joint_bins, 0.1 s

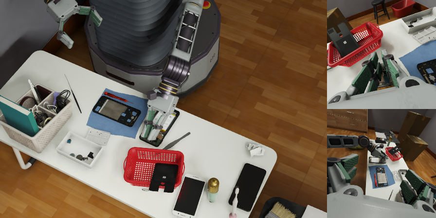R joints 11 20 -29 115 -117 63 -37, 491 54 263, 21 86 -47, 96 -26 -6, 112. L joints -5 -5 16 95 19 -38 152, 609 345 40, 81 0 -59, 0 -100 0, 12. Torso joints 96. Camera 1414 900 1558, -49 -30 -82, -48 87 -3

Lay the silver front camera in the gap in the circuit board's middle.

128 128 128 128 128 128 128 255 128 128 128 128 128 128 128 53 128
